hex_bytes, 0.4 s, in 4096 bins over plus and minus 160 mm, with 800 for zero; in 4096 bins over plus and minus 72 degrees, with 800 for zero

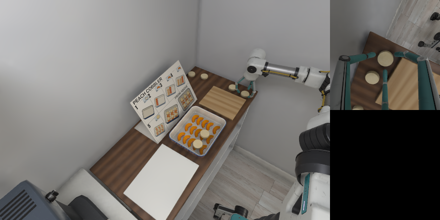R 466 962 917, 5 100 7, -68 9 -73, 66, tips 0 -40 199, 34 19 199, -34 20 199. Base. Camera 989, -6 77 64, 100 7 0

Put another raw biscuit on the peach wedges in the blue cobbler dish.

8068028588008008009EB80080E80080080080080F7F3800800800800
